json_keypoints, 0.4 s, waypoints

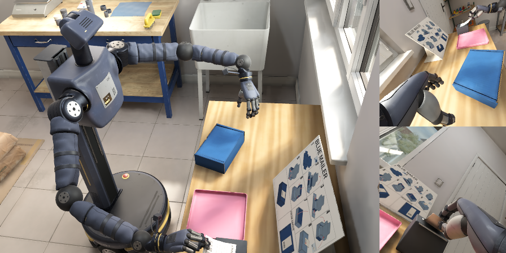R 695 -482 886, 86 12 -50, 49 7 87, 0, tips 16 45 121, 23 55 124, 8 55 123, -10 42 56, -22 42 51. L 682 219 919, -15 -14 -98, -67 75 0, 78, tips 15 -1 124, 21 -93 126, 4 -93 125, -13 -93 122, -27 -92 108. Base. Camera 927 -1061 1961, -29 70 -65, 95 31 -9
{"right": {"points": [592.3, -496.1, 945.7, 690.5, -482.8, 877.3, 700.3, -481.4, 894.7], "thumb": [16.2, 45.4, 121.3], "index": [22.7, 54.8, 124.1], "middle": [7.7, 54.7, 123.3], "ring": [-10.1, 41.9, 56.5], "little": [-21.8, 41.9, 51.3]}, "left": {"points": [700.1, 235.7, 1036.3, 649.1, 255.4, 918.9, 714.3, 182.7, 919.0], "thumb": [14.6, -0.5, 124.3], "index": [20.8, -93.4, 125.5], "middle": [3.9, -93.0, 125.4], "ring": [-12.5, -93.3, 121.9], "little": [-26.8, -92.2, 108.1]}, "base": [0.0, 0.0, 0.000]}

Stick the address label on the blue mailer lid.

{"right": {"points": [597.0, -495.3, 984.4, 695.2, -481.8, 916.1, 705.1, -480.4, 933.4], "thumb": [18.9, 68.2, 108.6], "index": [20.2, 39.9, 118.0], "middle": [5.4, 42.1, 116.3], "ring": [-10.8, 43.1, 55.3], "little": [-21.2, 41.1, 52.1]}, "left": {"points": [700.3, 235.9, 1036.2, 649.2, 255.7, 918.8, 714.5, 182.7, 918.9], "index": [20.6, -92.7, 125.5], "middle": [3.9, -93.1, 125.4], "ring": [-12.5, -93.5, 121.8], "little": [-27.7, -94.3, 107.7]}, "base": [0.1, 0.0, 0.000]}
